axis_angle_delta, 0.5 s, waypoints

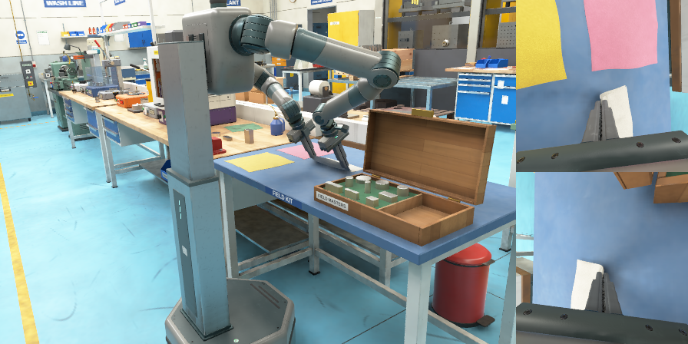R 494 -207 41, 45 0 -89, -89 0 -45, 3. L 493 5 41, 46 0 -89, 89 0 46, 2. Base. Camera -724 -1501 566, 50 82 -30, 85 -53 -5

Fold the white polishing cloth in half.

right position: -2.3 0.1 -1.8; rotation: 0.02 -1.00 0.00 6.7; gripper: 0.2
left position: -2.3 0.0 -1.9; rotation: -0.01 -1.00 0.01 6.2; gripper: 0.1
base: 0.0 0.0 0.0
